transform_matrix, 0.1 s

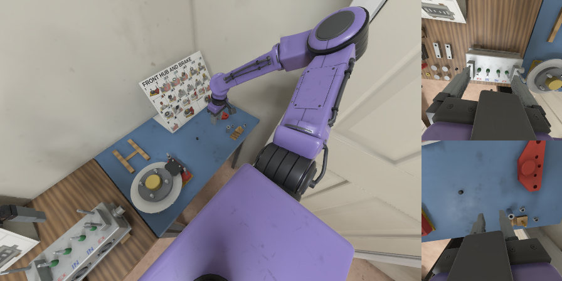R 421 -422 121, 5 1 -100, 7 -100 -1, 33. L 448 286 244, 0 0 -100, 0 -100 0, 94. Base. Head -46 56. Camera 99 -51 660, 39 -40 -83, -72 -70 0
right matrix: 0.996 0.072 0.052 0.421 0.071 -0.997 0.012 -0.422 0.053 -0.008 -0.999 0.121; gripper: 0.033
left matrix: 1.000 -0.002 -0.001 0.448 -0.002 -1.000 -0.001 0.286 -0.001 0.001 -1.000 0.244; gripper: 0.094
base: 0.000 0.000 0.000
head: -0.800 0.982

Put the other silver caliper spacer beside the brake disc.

right matrix: 0.997 0.071 0.006 0.386 0.071 -0.997 0.007 -0.470 0.006 -0.007 -1.000 0.099
left matrix: 1.000 -0.002 -0.001 0.448 -0.002 -1.000 0.000 0.286 -0.001 0.000 -1.000 0.244
base: 0.000 0.000 -0.001
head: -0.798 0.981
